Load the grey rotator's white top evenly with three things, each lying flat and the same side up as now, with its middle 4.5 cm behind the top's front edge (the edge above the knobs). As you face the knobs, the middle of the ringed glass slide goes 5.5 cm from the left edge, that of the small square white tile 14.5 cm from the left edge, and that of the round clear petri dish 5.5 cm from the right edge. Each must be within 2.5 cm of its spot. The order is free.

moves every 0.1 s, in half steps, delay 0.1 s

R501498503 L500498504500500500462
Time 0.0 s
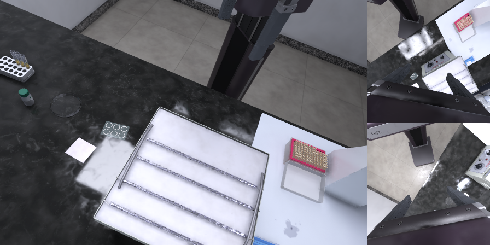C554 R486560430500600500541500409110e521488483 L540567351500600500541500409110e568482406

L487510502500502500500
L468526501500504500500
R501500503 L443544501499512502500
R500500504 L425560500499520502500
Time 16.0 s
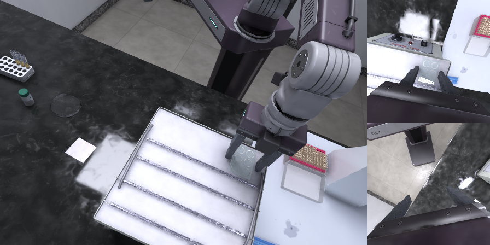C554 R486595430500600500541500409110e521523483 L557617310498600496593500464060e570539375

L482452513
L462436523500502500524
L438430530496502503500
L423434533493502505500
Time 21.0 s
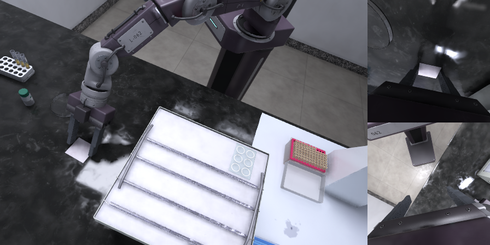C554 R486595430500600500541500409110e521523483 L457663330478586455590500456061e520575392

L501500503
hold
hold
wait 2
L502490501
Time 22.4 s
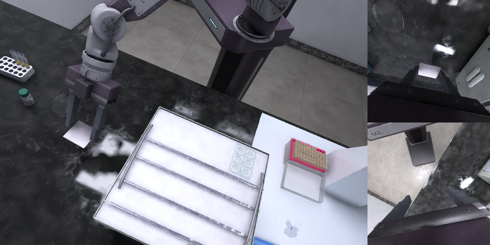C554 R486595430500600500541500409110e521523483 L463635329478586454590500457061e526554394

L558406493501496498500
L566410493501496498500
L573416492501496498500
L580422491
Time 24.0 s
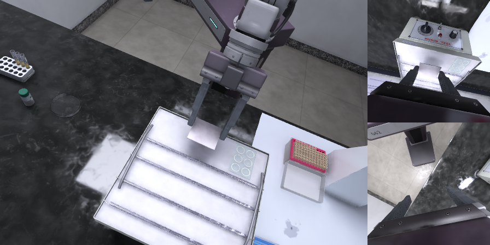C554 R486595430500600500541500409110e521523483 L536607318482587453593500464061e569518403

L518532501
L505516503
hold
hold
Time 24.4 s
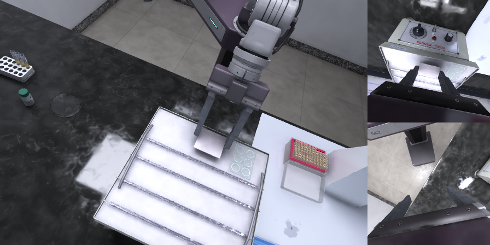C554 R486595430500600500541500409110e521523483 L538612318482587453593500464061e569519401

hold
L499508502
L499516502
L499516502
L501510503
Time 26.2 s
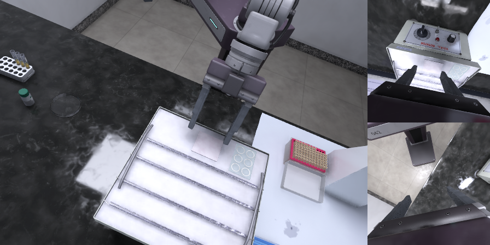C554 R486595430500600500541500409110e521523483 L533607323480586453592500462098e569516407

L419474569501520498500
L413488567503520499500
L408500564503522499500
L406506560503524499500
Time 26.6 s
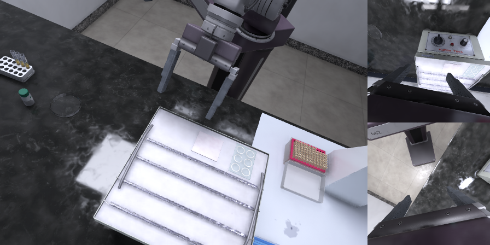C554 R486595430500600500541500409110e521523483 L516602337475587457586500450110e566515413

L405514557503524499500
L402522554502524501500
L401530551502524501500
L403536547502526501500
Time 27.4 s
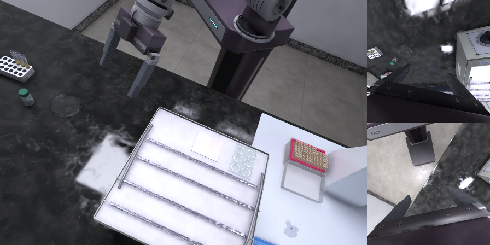C554 R486595430500600500541500409110e521523483 L478614355465588468566499425110e548523409

L411558529502524501500
L415562526502522501500
L417566523502522501500
L418568521502520501500
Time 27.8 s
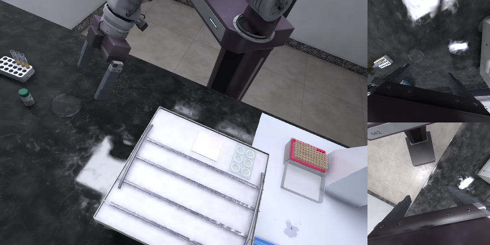C554 R486595430500600500541500409110e521523483 L457628362461589476551500414110e531538404

L421572519500516500500
L428576515500512500500
L437574511501508503500
L451568507
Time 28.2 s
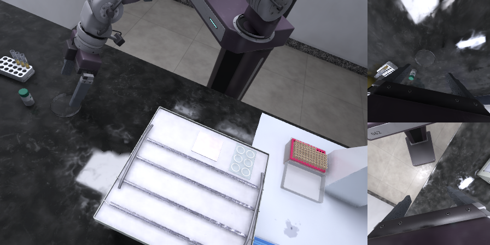C554 R486595430500600500541500409110e521523483 L443642365460590481542500409110e522552403

L470554504
L485536503
L495518502
hold
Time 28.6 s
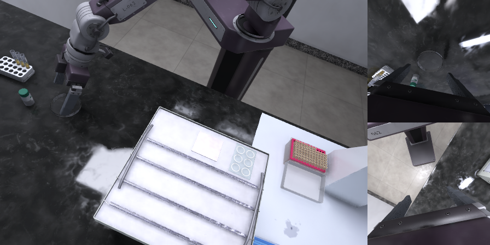C554 R486595430500600500541500409110e521523484 L435654365459589482541501409110e517567402

hold
hold
L501512503498500499500
L501526503
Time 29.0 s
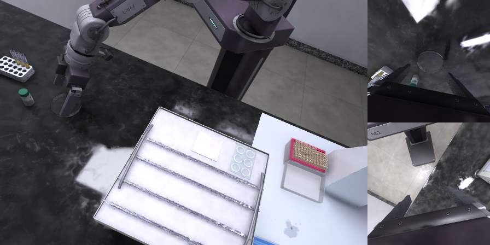C554 R486595430500600500541500409110e521523483 L435655365458589482541500409110e516568402

L501528503
L502522501
L502514501
L503510504
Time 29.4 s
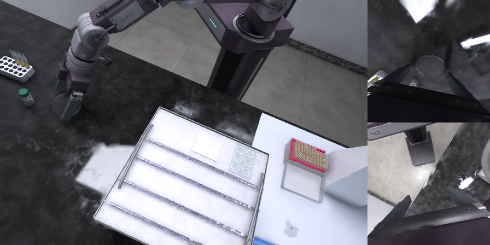C554 R486595430500600500541500409110e521523483 L435661365459589481541500409110e516572402

hold
hold
L502498501
L502498501500500500472
L502498501
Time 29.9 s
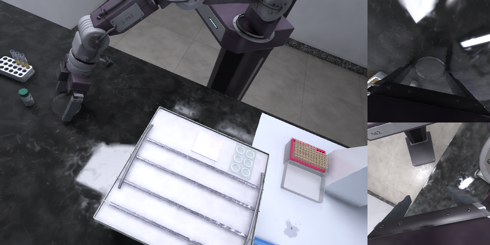C554 R486595430500600500541500409110e521523483 L435661366459589481541500409110e516572402

hold
hold
hold
L502498501500500500497
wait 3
L501488503
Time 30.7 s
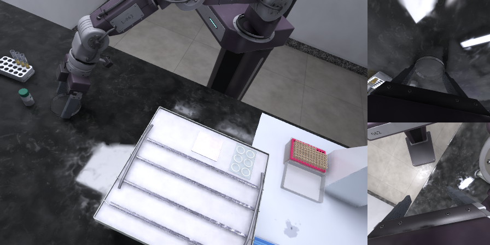C554 R486595430500600500541500409110e521523483 L435661365459589481541500409084e516573402

L504476502
L518454501
L536434497498498499500
L555418496498494499500
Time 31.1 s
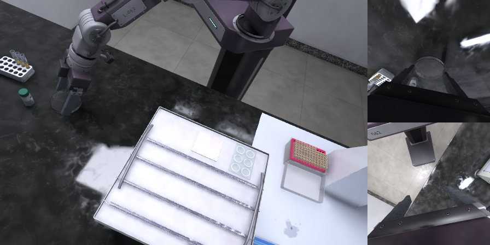C554 R486595430500600500541500409110e521523483 L438653365459589481541499409084e518562402

L567412494497492501500
L574412490497492501500
L577416485498492499500
L580418482498492499500
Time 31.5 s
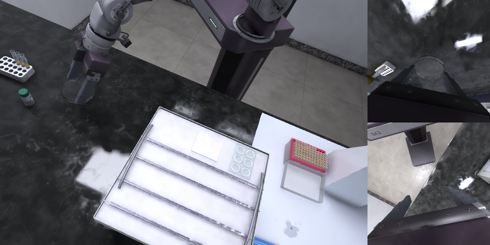C554 R486595430500600500541500409110e521523483 L453635362459588477546498411084e529541404

L582422479498490499500
L584426475498490499500
L586430472497490501500
L588434468497490501500
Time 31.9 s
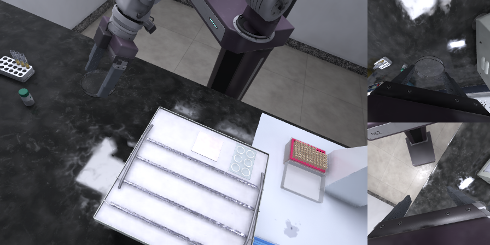C554 R486595430500600500541500409110e521523483 L470619357459587473552498415084e544527406

L591436463498490499500
L591442459498490499500
L592448452497490501500
L593456446497490501500
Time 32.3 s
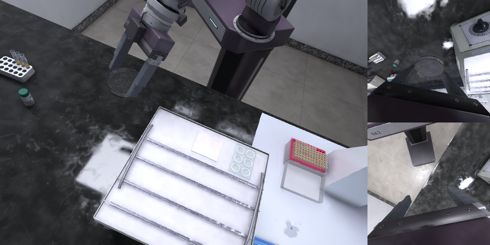C554 R486595430500600500541500409110e521523483 L489607348460586469558497418084e557519408

L592464441498490499500
L588476434496492498500
L585488428496492500500
L574506427
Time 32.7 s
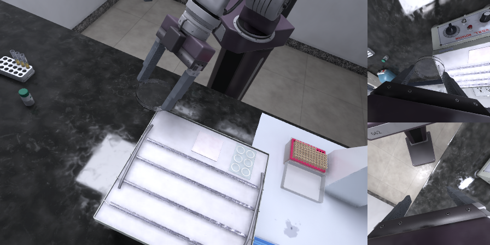C554 R486595430500600500541500409110e521523483 L507602334462585465562496422084e565517407

L563522432
L540532451
L521532475
L507520492
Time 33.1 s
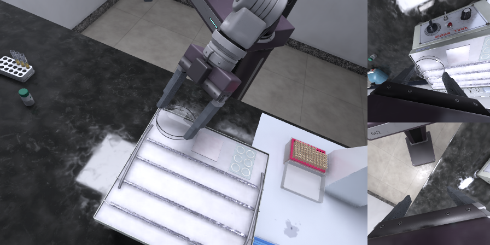C554 R486595430500600500541500409110e521523483 L516609323462585465563496422084e566521399

L502506501
hold
hold
hold
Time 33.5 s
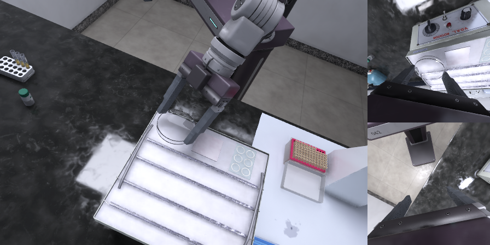C554 R486595430500600500541500409110e521523483 L516610323462585464563495423084e566521398

L504506502
L503514504502500501500
L502514505
L502508505
hold
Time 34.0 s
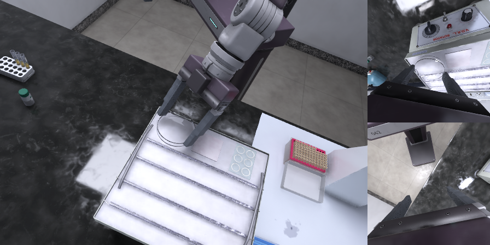C554 R486595430500600500541500409110e521523483 L517613323462585465563496423084e565522397

L502500505
L502500505501500498500
hold
L503500504503500499500
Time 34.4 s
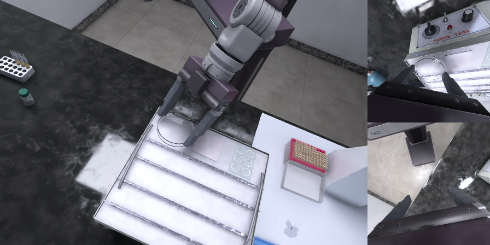C554 R486595430500600500541500409110e521523483 L517613323463586465563496423084e565522397

L503500504505500498500
L502500505508500498500
L501502503509500496500
L501506503506500497500
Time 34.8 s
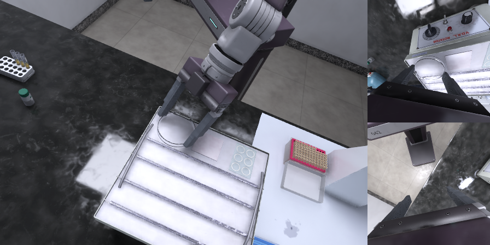C554 R486595430500600500541500409110e521523483 L517614324464588469563499422084e564523395

L501506503503500499500
L501504503
L501502503
hold
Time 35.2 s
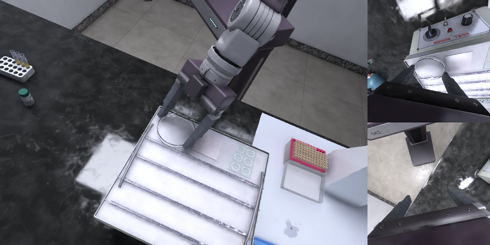C554 R486595430500600500541500409110e521523483 L517615324465589471563500422085e564524394

hold
L501502503501500498510
hold
hold
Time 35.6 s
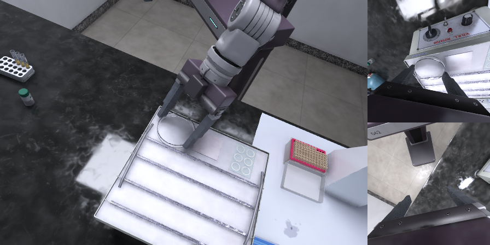C554 R486595430500600500541500409110e521523483 L517615324465589471563500422085e564524394

hold
L501494503499500502500
L501484503
L503472504
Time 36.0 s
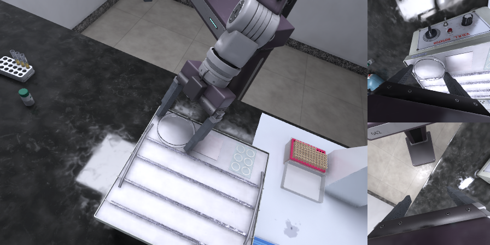C554 R486595430500600500541500409110e521523483 L517615324465589471563500422095e564523395

L504454505
L506440510500500500515
L512428520
L516426529
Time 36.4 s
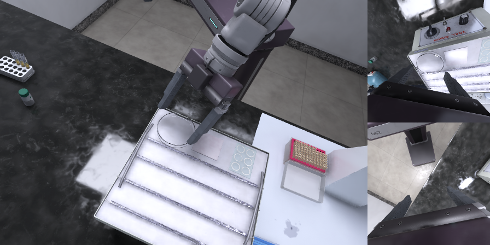C554 R486595430500600500541500409110e521523483 L517607324465589471563500422096e566521398

L518436533
L517454532
L511476522
L504492509
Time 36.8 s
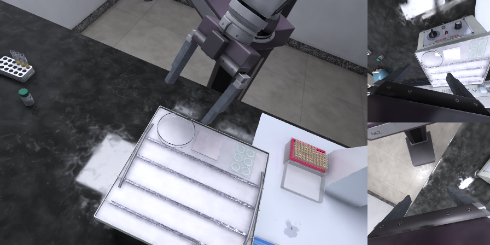C554 R486595430500600500541500409110e521523483 L521594330465589471563500423110e570517406

L501498503
hold
hold
hold
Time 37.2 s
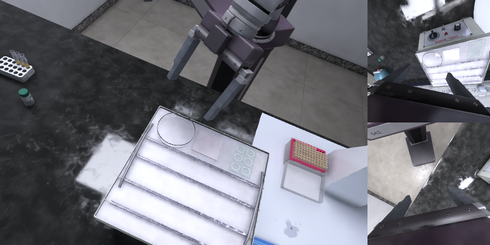C554 R486595430500600500541500409110e521523483 L521593331465589471563500422110e570516407

hold
hold
hold
hold
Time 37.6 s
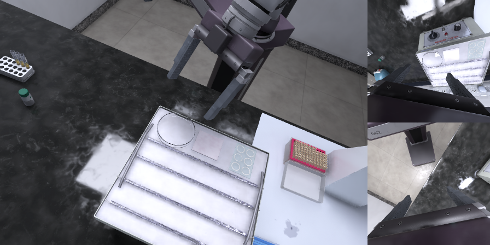C554 R486595430500600500541500409110e521523483 L521593331465589471563500422110e570516407

hold
hold
hold
hold
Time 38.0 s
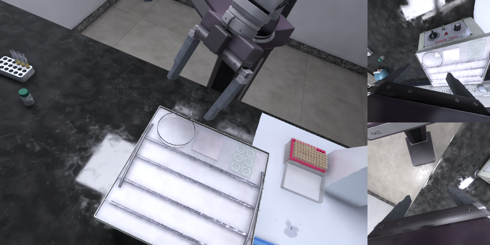C554 R486595430500600500541500409110e521523483 L521593331465589471563500422110e570516407

hold
hold
hold
hold
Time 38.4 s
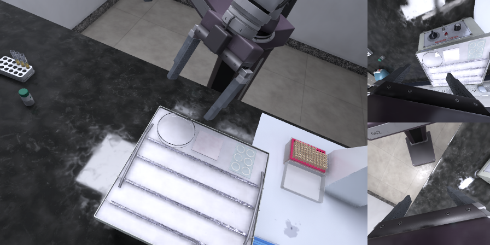C554 R486595430500600500541500409110e521523483 L521593331465589471563500422110e570516407

done
